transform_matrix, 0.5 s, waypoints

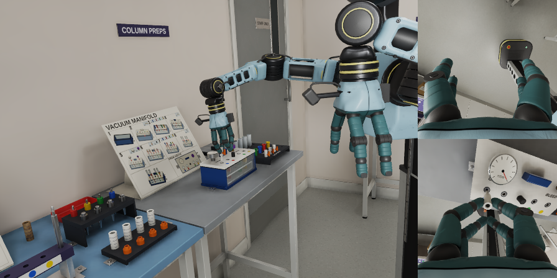R 531 -143 143, -13 4 -99, -31 -95 0, 8, tips 19 -11 130, 19 13 131, -19 4 128, -19 -7 129. L 291 418 265, 0 0 -100, 0 -100 0, 112, tips 19 66 131, 19 -66 131, -19 -66 131, -19 66 131. Base. Camera 510 972 451, 7 -97 -23, -99 -5 -9
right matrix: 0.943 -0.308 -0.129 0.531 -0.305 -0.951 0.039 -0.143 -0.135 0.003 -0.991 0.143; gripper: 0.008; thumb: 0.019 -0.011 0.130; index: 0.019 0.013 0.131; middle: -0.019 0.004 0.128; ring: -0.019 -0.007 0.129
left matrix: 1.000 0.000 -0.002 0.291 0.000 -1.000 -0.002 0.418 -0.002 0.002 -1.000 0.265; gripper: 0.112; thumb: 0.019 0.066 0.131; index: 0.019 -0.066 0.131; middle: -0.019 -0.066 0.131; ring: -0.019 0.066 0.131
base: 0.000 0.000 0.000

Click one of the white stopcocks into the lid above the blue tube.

right matrix: 0.939 -0.310 -0.147 0.532 -0.309 -0.950 0.030 -0.143 -0.149 0.018 -0.989 0.129; gripper: 0.000; thumb: 0.018 0.001 0.126; index: 0.019 -0.007 0.121; middle: -0.019 -0.009 0.121; ring: -0.019 0.007 0.121
